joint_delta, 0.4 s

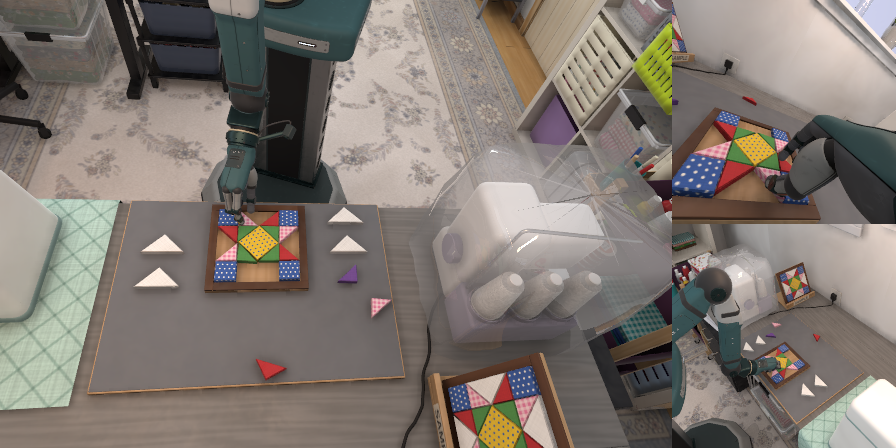R joints -8 53 138 -66 18, 488 83 58, 30 23 -93, 95 -13 27, 15, tips 15 26 125, 15 68 125, 7 44 74. Torso joints 642. Base. Camera 937 280 782, -56 -1 -83, -23 96 14

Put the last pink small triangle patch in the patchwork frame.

R494492501509492504t500496500i500504500m500500499 B500500500
